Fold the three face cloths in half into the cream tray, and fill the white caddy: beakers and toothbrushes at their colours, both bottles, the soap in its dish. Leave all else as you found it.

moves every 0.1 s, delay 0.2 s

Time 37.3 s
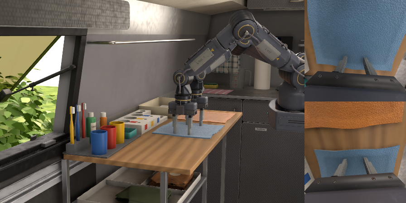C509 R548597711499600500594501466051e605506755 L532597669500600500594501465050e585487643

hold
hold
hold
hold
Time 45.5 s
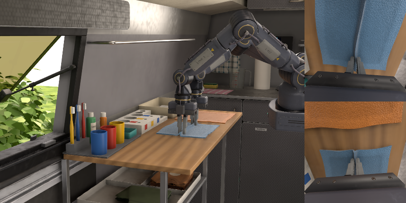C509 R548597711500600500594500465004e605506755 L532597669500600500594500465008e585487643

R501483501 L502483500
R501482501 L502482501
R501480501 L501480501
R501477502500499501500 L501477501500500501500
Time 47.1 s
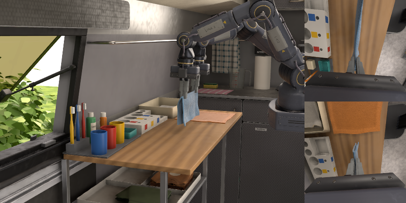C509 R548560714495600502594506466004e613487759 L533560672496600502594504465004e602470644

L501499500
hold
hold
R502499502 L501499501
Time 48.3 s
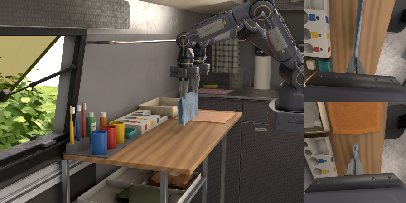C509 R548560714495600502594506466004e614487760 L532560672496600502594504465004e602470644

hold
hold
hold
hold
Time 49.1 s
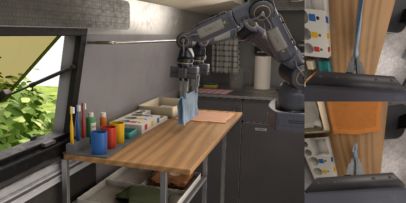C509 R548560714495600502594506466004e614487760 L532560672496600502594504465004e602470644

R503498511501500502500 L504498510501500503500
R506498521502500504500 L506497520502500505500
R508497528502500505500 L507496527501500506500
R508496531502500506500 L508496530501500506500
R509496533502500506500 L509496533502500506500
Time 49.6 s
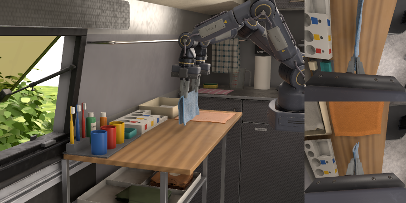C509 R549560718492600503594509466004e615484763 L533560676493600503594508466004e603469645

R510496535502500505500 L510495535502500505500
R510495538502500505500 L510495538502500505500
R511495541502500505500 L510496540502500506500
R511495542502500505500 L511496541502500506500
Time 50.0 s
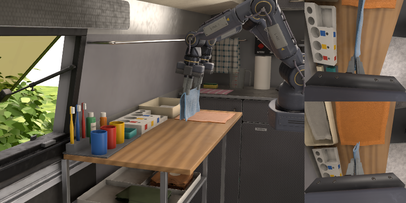C509 R553559732484598506593517466004e622475773 L537558690485599505593516466004e605466648

R511495542503500505500 L511495542502500506500
R510496543503500505500 L511495542502500506500
R510496543502501505500 L511496543502500506500e493501515
R510496542502501506500 L509496542502500505500
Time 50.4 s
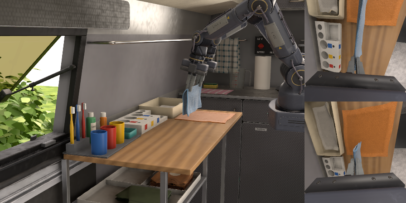C509 R557557750476597509591525467004e632468783 L541557708476597508591525467004e605464654

R509496542502500506500 L508496541503500505500
R508496539502500505500 L508496539503500506500
R506496537503500505500 L507497537502500506500
R504497535503500506500 L504497535502500506500
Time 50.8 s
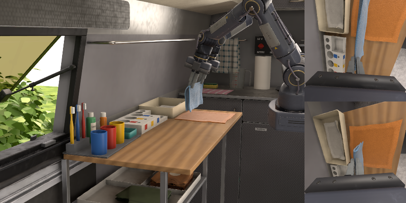C509 R561555769468594511588534467004e642463792 L545555727469594511589533468004e601464662

R502498533502500506500 L501497533502500506500
R495498534503500508500 L495498533503500509500
R487498536504500511500 L488498535504500511500
R479497538505501512500e499503508 L479497537505500512500
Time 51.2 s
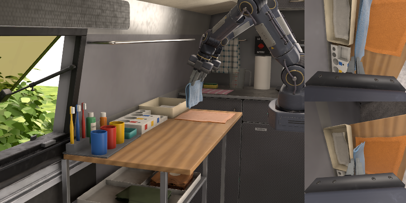C509 R562555783462591514586541469004e649461797 L546554741462591514586541469004e599465671

R472496538505500513500 L472497538505500513500
R468497534505500513500 L467497533505501513500
R466497527505500512500 L465497527504501513500
R466498518503500509500 L466498518503500509500
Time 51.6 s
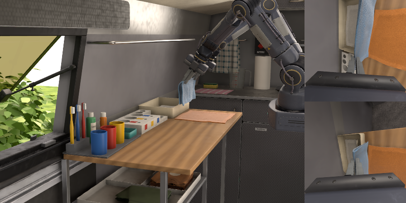C509 R553554801446582520577557472004e649462801 L537554759446582520577558472004e595468684

R466499514502500506500 L466499513502500506500
R465501513502500504500 L464501511502500504500e483520511
R466503512502500504500 L465503511502500504500e483522511
R468504511501500504500 L468504510501500504500e485522512
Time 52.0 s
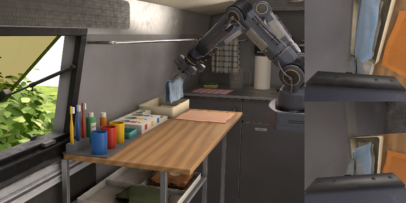C509 R538554811436573524569568475004e641467801 L522553769436573524568568474004e591474693

R470504511501500504500 L470504510501500504500
R474504510502500504500 L473505509502500504500
R477505508502500504500 L476505507502500504500
R481505506 L481505506
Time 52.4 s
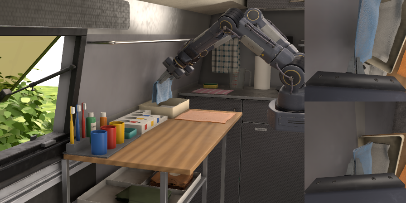C509 R523556817433570525565572476004e631476803 L508555774432569525565572476004e584483698

R484505506 L484505505
R486506506 L486505505
R488506505 L487506504
R492506503 L491507502
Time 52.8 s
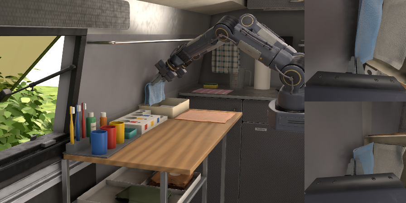C509 R514559820431567526563574477004e625483804 L498558777430567526563574477004e581490702

R495507501 L495507501
R500508500 L500508499500499500500
R505509498500500499500 L504510497499499499500
R508509497499500498500 L508510496499500498500
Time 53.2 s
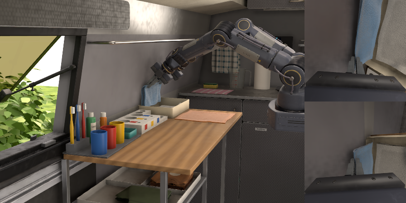C509 R510562822431567526563574477004e622488805 L494562779430567526563574477004e579495704

R510509497499501498500 L510510496499500498500
R511510496499500497500 L511509496499500497500
R511509495499500496500 L511509496498500496500
R511509496498500495500 L511509495498500495500
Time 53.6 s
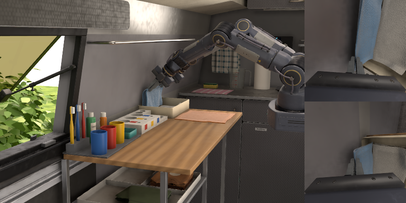C509 R512567821432569525565572476004e621488804 L496566778432569525565572476004e579495704

R511509496498500495500 L511510495498500495500
R512510496498500495500 L511509495498500495500
R512510495499500495500 L512510495498500495500
R513510495498500495500 L513510495498500495500
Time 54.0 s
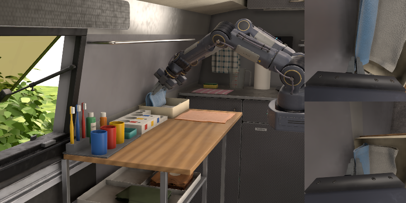C509 R517571819437575523570567474004e622488806 L501571776437574523570567474004e578495703

R513511495498500494500 L513511495498500494500
R514511495498500494500 L514511495498500494500
R514512494498500494500 L514512494498500494500
R514511495498500494500 L513511494498500494500
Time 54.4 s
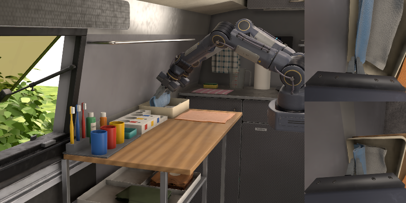C509 R522576817443580521575560473004e623489808 L506576775443580521575560472004e578496702

R513511495498501494500 L513511494498500494500
R512511495498501494500 L512511495498500495500
R513511495498500494500 L512511495498500495500
R512511496498500495500 L512510495498500495500
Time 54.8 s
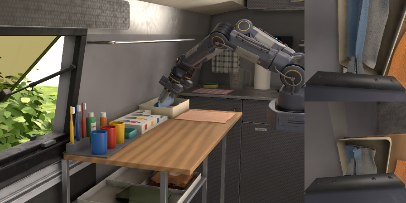C509 R527581815450585518580553470004e623489809 L511581772450585518580553471004e577497701

R511510496498500495500 L512510495498500494500
R511509496498500495500 L511510496498500494500e494510498
R510509496498500494500 L509509496498500495500
R509508496498500494500 L509508496498500495500
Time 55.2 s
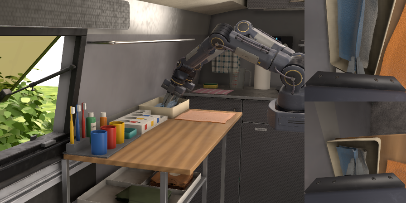C509 R532586813457589516583546469004e623491810 L516586771457589516583546469004e576498700

R509508497498500495500 L509508496498500495500
R509507497498500495500 L508507496498500494500
R507505497498500495500 L507505497498500495500
R504502498499500496500 L504503498498500497500
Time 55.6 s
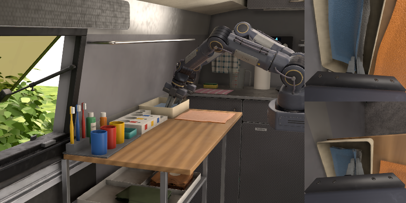C509 R536590812464593513587538468004e622493811 L520590769464592513587538468004e574501700

hold
L502500499500500499500
hold
L501499499
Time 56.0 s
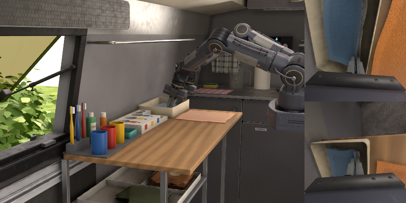C509 R537592811469594511589533467004e622494812 L521592769469594511588533467004e574502700

hold
R501500499
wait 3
R500498499499500499514 L500499499499499499514
R499498499499500498500 L500499499499499498500
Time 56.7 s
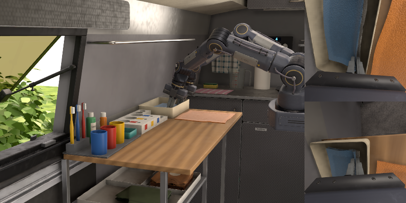C509 R537592811469594511589533467004e622494812 L521592769469594512588533467004e574502700

R499498500499500498500 L500499500499500498500
R500498499500500498500
R501498499 L501498499500500499500
R501498499500500499500 L501497499500500499500
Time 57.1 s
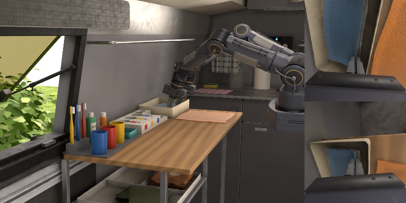C509 R536591811471595510589531467006e621495812 L521591769471595510589531467008e573503700

R501497500
R501497500 L501497500
R502492499499500499500 L502492500500500499500
R503488498499500499503 L503487499499500499503
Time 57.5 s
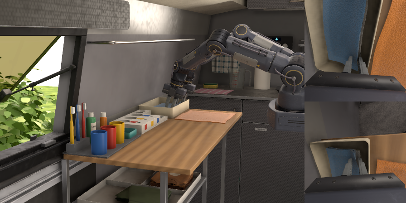C509 R537591811473596510590529467018e621496812 L521591769472596510590530467018e573504700

R504484498500500499500 L505484498499500499500
R506482497500500499505 L506482497500500499505
R506481497500500500500 L506481497
R507482497500500501509 L507483496500500501505
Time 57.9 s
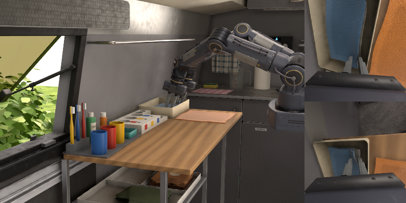C509 R537587811474596510590528467018e622493812 L522587768473596509590528467018e574501700

R508483496 L508484496500500502500
R508484495501500502503 L508484495501500502503
R507486495 L507486495
R506489496501500501500 L506489496500500501500
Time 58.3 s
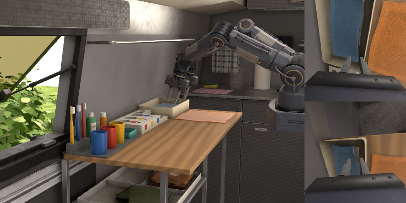C509 R540579810473596510590528467027e626488812 L525579767472596509590529467027e576495697

R504494498 L504494498
hold
hold
hold
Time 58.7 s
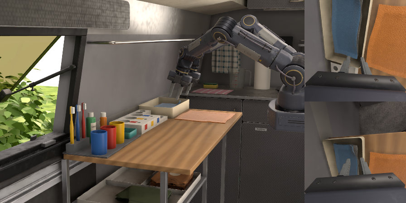C509 R542574808471595511589531467030e629483811 L527575766471595510589531467030e578491695

L501499499
hold
hold
L500499499
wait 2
L501499499
hold
R504499497499500499503 L505500496500500499504
R511501492498500497500 L511501492499500497500
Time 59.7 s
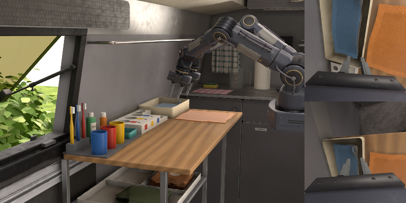C509 R542575808472595511589530467030e629484811 L527575766471595510589531467030e578491695

R518502486498500496507 L517502487499500495507
R522503483498500495500e504496501 L522503484499500495500e499496487
R525503481498500495503e505495500 L525504482498500495510e500495485
R527504480498500495500e505494498 L526504480498500494500
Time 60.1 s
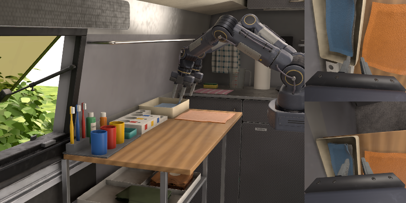C509 R548575804476597508591525466037e630482811 L532576762476597509591526467036e578489692

R528504479498500494503e505494497 L528504480498500494504
R528504479498500494500e504494497 L527504480498500495500
R527505480498500495504e503495498 L527505481498500494503
R525506482498500495500 L525506482498500494500
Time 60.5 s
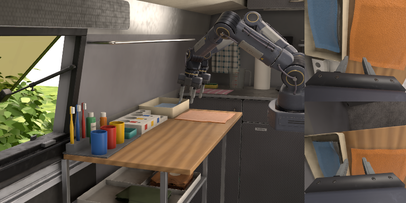C509 R559578795484599505592517466043e633479810 L543578753484598506592517466044e579486685

R521507484498500495503 L521507485498500495503
R517507487498500495500 L517507488498500495500
R514510491498500495500 L514510491498500495500
R511514493499500496500 L511513493499500496500
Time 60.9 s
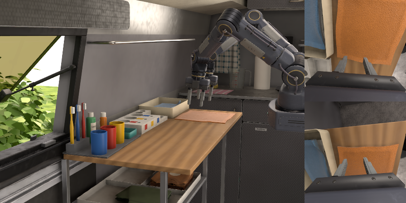C509 R569580788491600503593509465050e634477809 L553581746492600503593509466050e580483680

R509517495499500497500 L509517495499500497500
R507520496499500498500 L507520496499500498500
R506521497499500498500 L506521497499500498500
R505518498499500498500 L505519497499500498500
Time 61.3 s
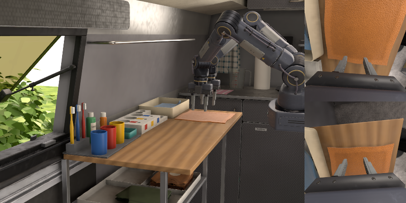C509 R573587785497600501594503465050e632479809 L557587743497600501594503465050e579485680

R503514498 L503514498
R502510499 L502509499
R502506499 L501506500
R501504500 L501505500
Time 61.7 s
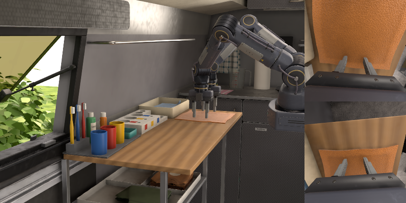C509 R575595784500600500594500465050e628483810 L559595743500600500594500466050e576489682

R501504500 L501504500
R500503500 L501503500
R501502500 L501503499
hold
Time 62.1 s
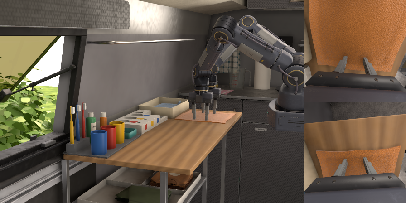C509 R575597784499600500594500465050e627484809 L559597743499600500594501465050e576491683

hold
R501501500500500500490 L501502500500500499490
R501501500500500500490 L501502500500500499490
R501501500500500500490 L501502499500500500490
hold
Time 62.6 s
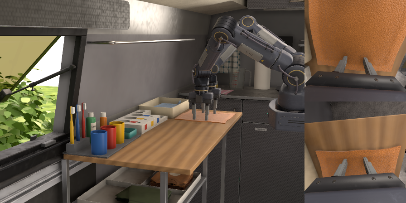C509 R575597784499600500594501465050e627485809 L559597743500600500594500465050e575491683

L501502499500500500490
hold
L501502499500500500510
hold
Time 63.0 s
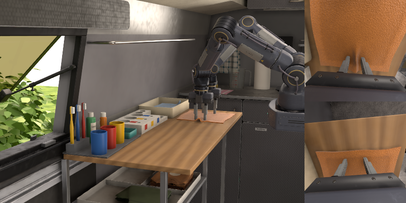C509 R575597784499600499594500465050e627485810 L559597743500600500594500465033e575491682

hold
hold
hold
hold
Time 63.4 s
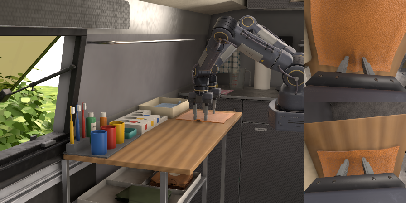C509 R575597784499600499594500465040e627485810 L559597743500600501594500465042e575491682

R501501500500500500493 L501502499500500500490
L501502499500500500490
L501502499500500500490
hold
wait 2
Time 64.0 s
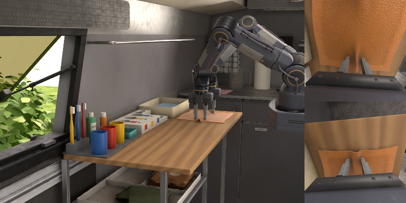C509 R575597784499600499594500465033e627485810 L559597743500600501594500465033e576491682

R501501500500500500492 L501502499500500500493
hold
hold
hold
hold
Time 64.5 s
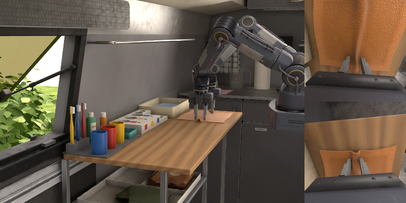C509 R575597784499600499594500465026e627485810 L559597743500600501594501465031e576491682

hold
R501501500500500500491 L501502499499500500490
L501502499499500500490
hold
hold
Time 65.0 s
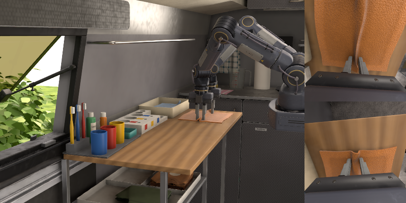C509 R575597784499600499594500465026e627485810 L559597743500600501594500465017e576491682

hold
hold
R501502499501500500491 L501502499500500500493
hold
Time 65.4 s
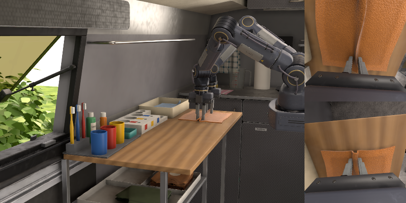C509 R575597785499600499594500465017e627485810 L559597743500600500594500465017e576491683

hold
R501502500
R501502500500500500495 L500502499500500500495
L500502499500500500495
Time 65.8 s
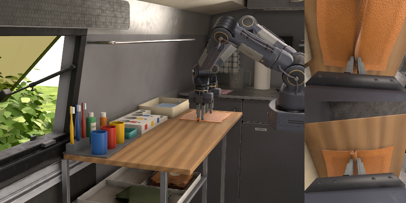C509 R575597784499600500594501465011e627485809 L559597743500600500594500465010e576491683

hold
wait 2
L500502499500500500490
hold
hold
